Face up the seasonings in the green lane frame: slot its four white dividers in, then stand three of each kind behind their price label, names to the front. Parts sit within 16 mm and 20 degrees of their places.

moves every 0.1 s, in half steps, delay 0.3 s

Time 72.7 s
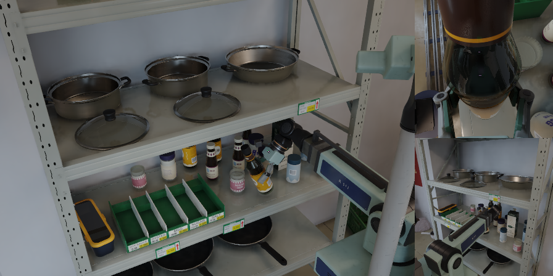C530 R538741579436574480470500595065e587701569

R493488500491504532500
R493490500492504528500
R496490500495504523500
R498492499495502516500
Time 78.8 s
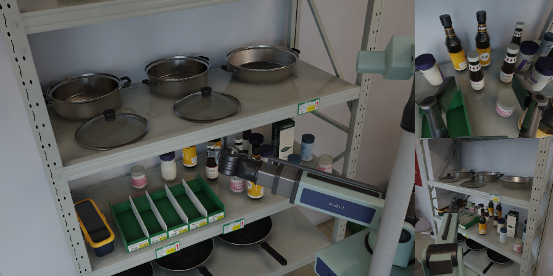C530 R508711579497536593600500503085e532694517

R564548467489554502500
R561550468489554502500
R560550469489552502500
R554550471491550504500
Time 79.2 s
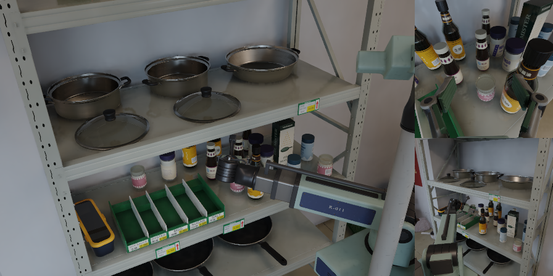C530 R520719573525541588596501472085e529697515

R546544477492542502500
R535536482494534501500
R523522491
R513512494497512501500
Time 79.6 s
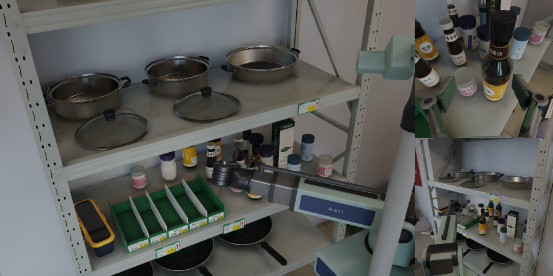C530 R527725569543545578587500451085e526701516

hold
hold
hold
R501502503
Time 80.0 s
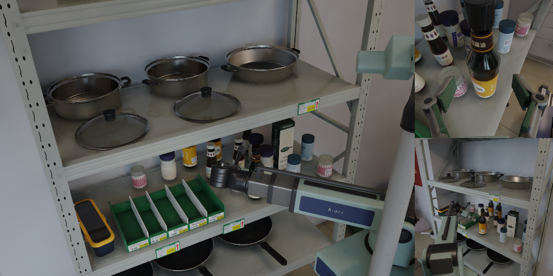C530 R530728568550546573582500443085e525703518

R507510514
R518520528
R526528541
R530532545
R530530545
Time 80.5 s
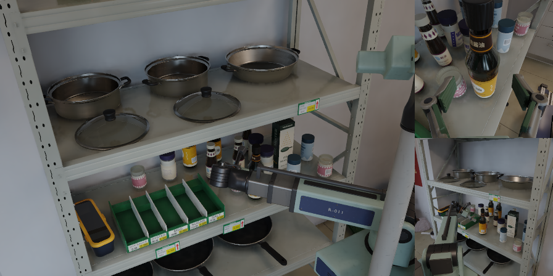C530 R531729569551547573582500443085e526704519

R528528542
R523522534
R519518529499498502491
R511512519
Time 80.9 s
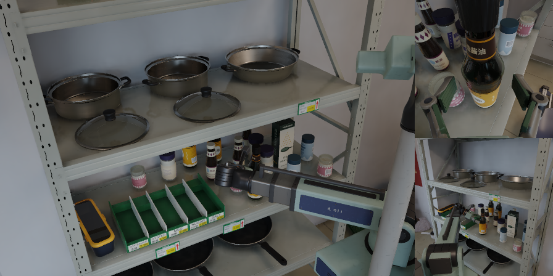C530 R535734576551547573582500443085e529707525

R509508513
R504504505500500500500
hold
hold
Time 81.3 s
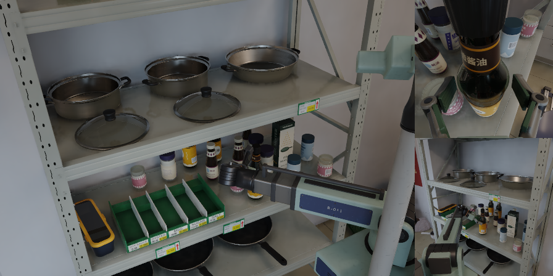C530 R538736580550547573583500443076e532709527

R500500500500500500460
R500500500500500500460
R500500500500500500460
R500500500500500500490
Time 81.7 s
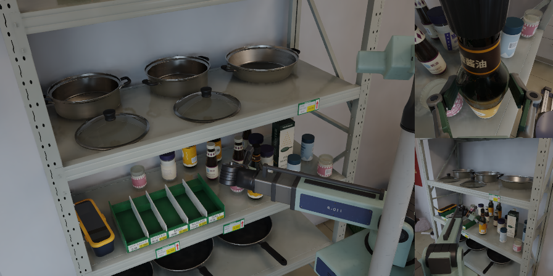C530 R538736580550547573582500443065e532709528

R500500500500500500490
R500500500500500500490
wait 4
R500482500
R498464499
R488450490500494500500
R471444479502486501500
R442442465503472499500
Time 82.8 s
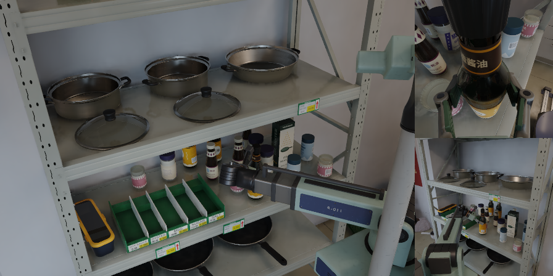C530 R538736580550547573582500443065e532708528

R418444457503462499500
R398444459503454499500
R387448465500450500500
R378450476500448500500
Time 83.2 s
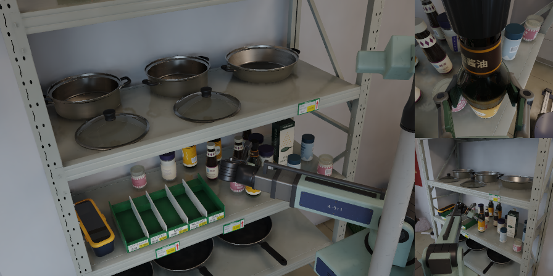C530 R531727576541547578588500453065e531702522

R370454481500448500500
R364458482503448499500
R358466480503448499500
R354474480502446501500
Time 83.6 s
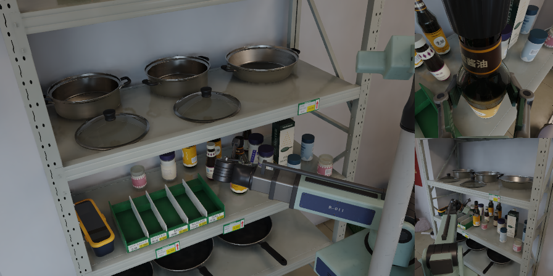C530 R516721572523548585597500474065e526696515

R349482477500446500500
R348488474500446500500
R346492473500448500500
R347498471502448501500
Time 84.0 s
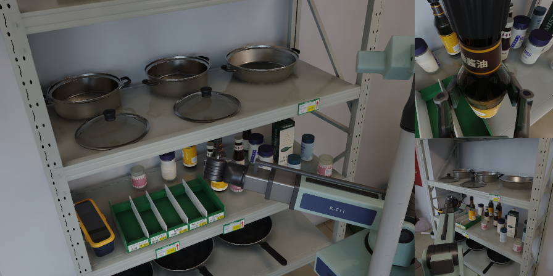C530 R495716569499547588600500501065e518692512

R346502470502448501500
R349504470502446501500
R349504470500446500500
R349502470500446500500
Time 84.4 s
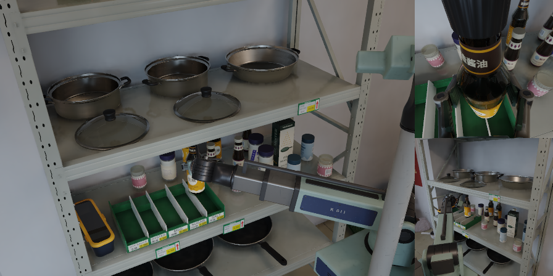C530 R472715566476547585596500528065e508692511

R347500468500446500500
R348494467500448500500
R348490467501448503500
R352490467501448503500
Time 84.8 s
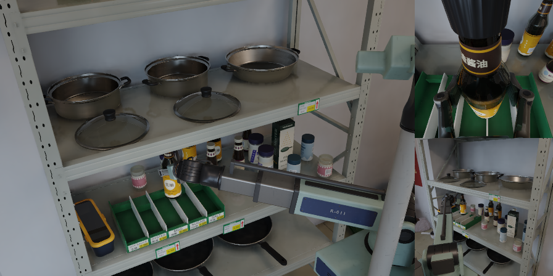C530 R446717560451547573583500556065e498693513

R359494472501446503500
R372500477500448500500
R388504483500452500500
R410508488500460500500
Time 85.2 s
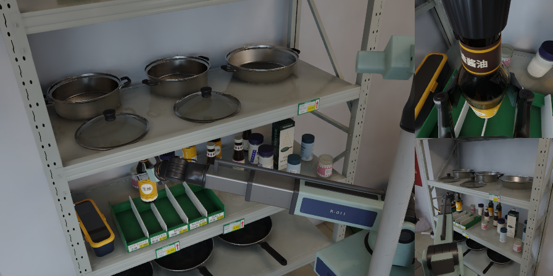C530 R426716556435547560567500574065e485692517

R433508490501468503500
R459504493
R481500497
hold
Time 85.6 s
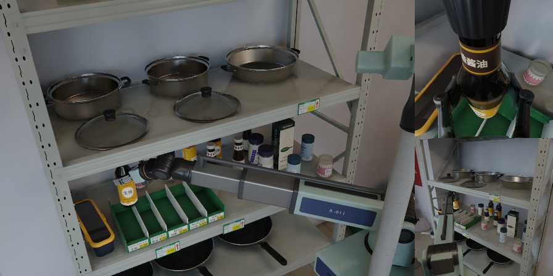C530 R407718553422548541546499589065e476693523

hold
hold
hold
R501514503
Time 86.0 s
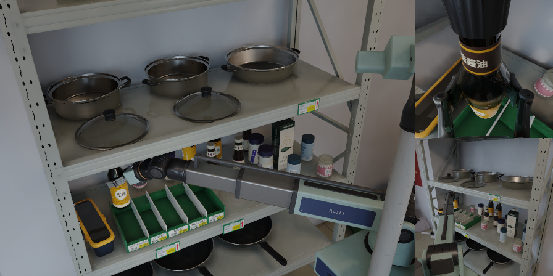C530 R405719553420547537542500591065e475694525

R500532507
R498548511
R498554511
R499550509
R500546507
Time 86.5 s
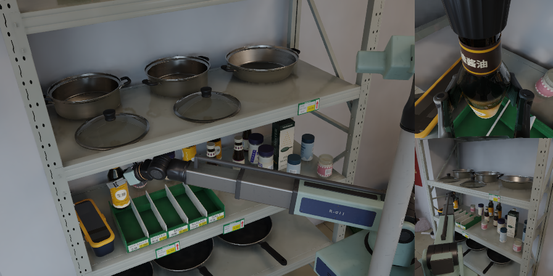C530 R405722553420547537542500591065e474698525

R500538504
R501532503
R502526501
R502520501
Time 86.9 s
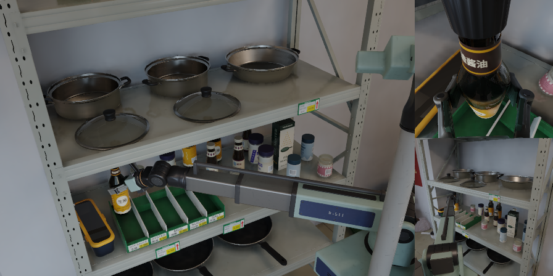C530 R404730555420547537542500591065e474705527

hold
hold
hold
hold
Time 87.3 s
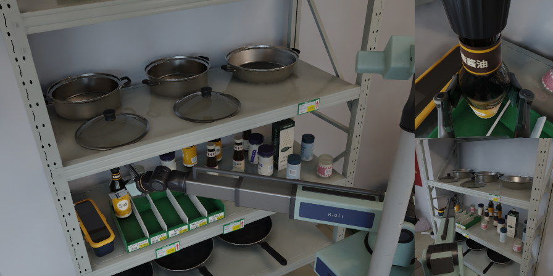C530 R404735555420547537542500591065e474708527

R501500498500498500511
hold
hold
hold
hold
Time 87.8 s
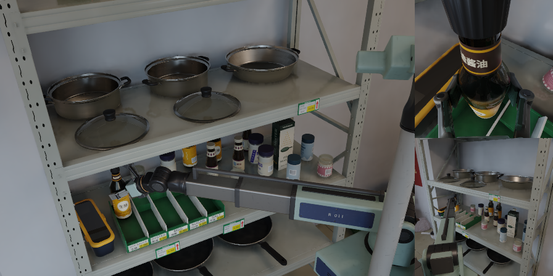C530 R404735555419547537541500591066e474709527

hold
R509494496
R523480491
R542464482
R558448476
